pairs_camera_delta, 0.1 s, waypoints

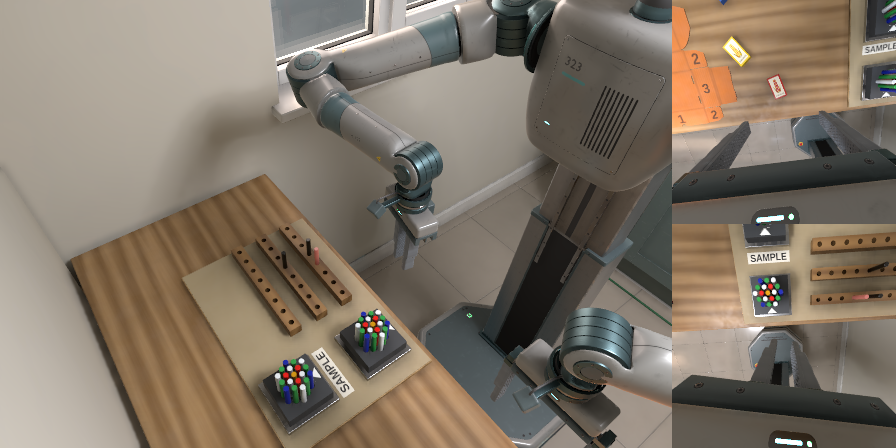R 145 72 1048, 1 68 73, -40 -67 63, 26. L 308 319 764, 1 68 73, -58 -59 56, 128. Base. Camera 1049, -1 -68 -73

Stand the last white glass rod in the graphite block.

done
